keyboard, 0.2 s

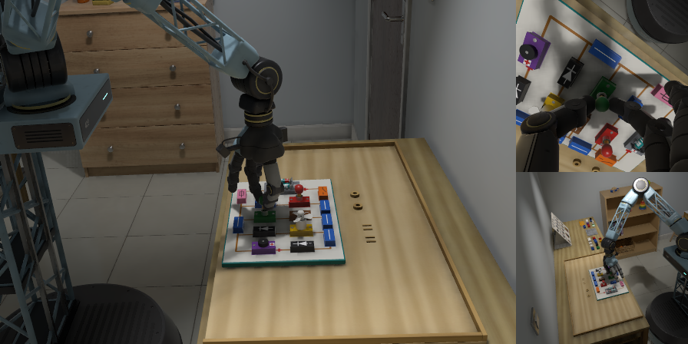R -23 626 1172, 0 100 0, -48 0 88, 16, tips 0 -21 175, 30 95 177, 0 19 177, -30 97 176. Base. Camera 708, -2 43 90, 100 6 0

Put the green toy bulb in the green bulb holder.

> a1 f1 s1 x15
